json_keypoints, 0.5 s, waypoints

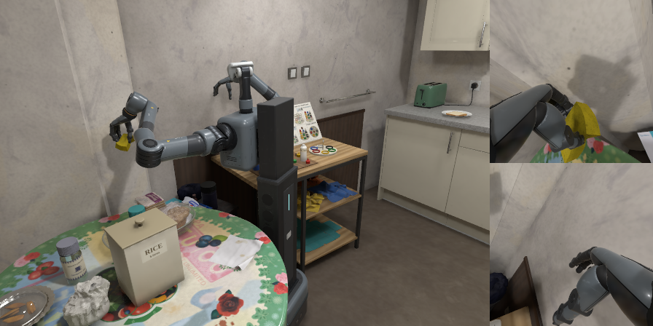R 471 -369 429, 23 3 -97, 93 28 22, 85, tips 16 -5 124, 28 97 125, 6 97 125, -17 98 121. L 538 342 339, 7 5 -100, -94 -32 -8, 29, tips 17 -17 124, 25 -63 125, 6 -62 125, -13 -57 121. Base. Camera -770 1213 762, 53 -76 -37, -83 -55 -5
{"right": {"points": [443.6, -372.7, 545.5, 421.5, -383.6, 416.8, 519.8, -354.3, 440.5], "thumb": [16.5, -4.5, 124.0], "index": [28.2, 97.4, 125.0], "middle": [5.6, 97.2, 124.9], "ring": [-17.1, 97.5, 121.1]}, "left": {"points": [529.6, 336.7, 458.1, 514.9, 334.4, 336.5, 561.4, 350.2, 340.6], "thumb": [17.5, -17.0, 124.3], "index": [24.9, -63.1, 125.2], "middle": [5.6, -62.4, 125.3], "ring": [-13.5, -57.1, 121.4]}, "base": [0.0, 0.0, 0.000]}

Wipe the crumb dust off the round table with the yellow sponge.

{"right": {"points": [443.7, -372.0, 545.8, 421.6, -382.9, 417.1, 519.7, -353.5, 440.7], "thumb": [16.6, -4.5, 124.0], "index": [28.1, 97.3, 125.0], "middle": [5.6, 97.3, 124.8], "ring": [-17.6, 97.7, 121.2]}, "left": {"points": [530.2, 328.3, 463.2, 523.4, 326.1, 342.2, 555.0, 337.7, 344.9], "thumb": [16.9, -26.1, 123.3], "index": [24.9, -58.4, 124.6], "middle": [5.6, -59.6, 123.9], "ring": [-13.6, -54.5, 120.6]}}
